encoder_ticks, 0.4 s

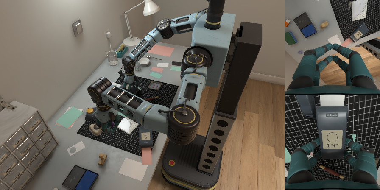R joints 73 5 -113 57 -93 61 -24, 502 -25 791, 0 0 -100, -16 -99 0, 53, tips 18 -35 131, 19 34 131, -19 34 131, -19 -34 131. L joints 89 101 -86 114 -89 92 -102, 351 471 1045, 0 0 -100, -43 -90 0, 0, tips 18 6 130, 19 -7 131, -19 -6 131, -19 7 131. Torso joints 764. Camera -6 890 1740, 30 -65 -70, -92 -38 -4
2877,2100,768,2698,993,2741,1778,53,18,-35,131,19,34,131,-19,34,131,-19,-34,131,3059,3203,1067,3350,1039,3093,883,0,18,6,130,19,-7,131,-19,-6,131,-19,7,131,764

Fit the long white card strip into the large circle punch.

2887,2110,734,2752,930,2701,1859,38,18,-5,123,19,-12,107,-19,-11,110,-19,12,110,3059,3203,1066,3350,1039,3093,883,0,18,4,129,19,-4,129,-19,-2,129,-19,3,129,765
